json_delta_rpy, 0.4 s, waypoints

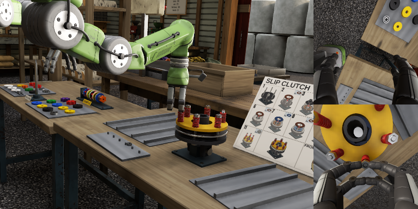R 502 -262 977, -1 0 -100, -90 -44 1, 11, tips 19 -14 130, 18 14 129, -18 6 125, -18 -6 126. L 622 416 1036, 1 0 -100, 100 9 1, 126, tips 19 74 147, 18 -74 147, -18 -74 146, -18 74 147. Base. Camera -482 -799 1250, 83 52 -22, 54 -84 6

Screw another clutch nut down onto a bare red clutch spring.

{"right": {"position": {"x": 17.2, "y": -0.9, "z": 0.0}, "rotation": {"roll": -0.2, "pitch": -0.4, "yaw": -53.4}, "grip": 0.00, "thumb": {"thumb_x": -0.5, "thumb_y": 3.5, "thumb_z": -1.2}, "index": {"index_x": 0.0, "index_y": -3.8, "index_z": -0.9}, "middle": {"middle_x": 0.0, "middle_y": 3.7, "middle_z": 3.1}, "ring": {"ring_x": 0.0, "ring_y": -2.8, "ring_z": 3.1}}, "left": {"position": {"x": 0.1, "y": 0.3, "z": -0.3}, "thumb": {"thumb_x": -0.2, "thumb_y": -0.7, "thumb_z": 0.8}, "index": {"index_x": 0.0, "index_y": 0.7, "index_z": 0.1}, "middle": {"middle_x": 0.0, "middle_y": -1.0, "middle_z": 0.0}, "ring": {"ring_x": 0.0, "ring_y": 1.5, "ring_z": -0.7}}, "base": {"forward": 0.6, "left": 0.3, "turn_left": 0.0}}
